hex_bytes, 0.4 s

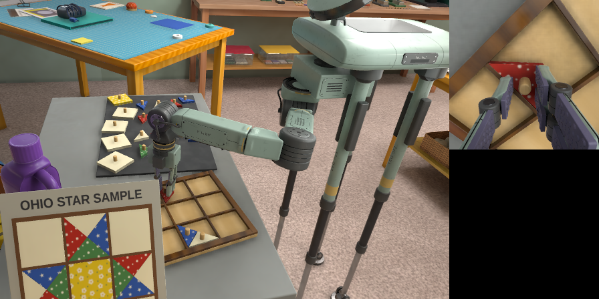R -134 703 881, 0 100 1, 96 0 -28, 24. Base. Camera 750, 4 53 85, 100 -7 0

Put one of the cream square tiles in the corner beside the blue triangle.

8047F8779800800800CBF800800800
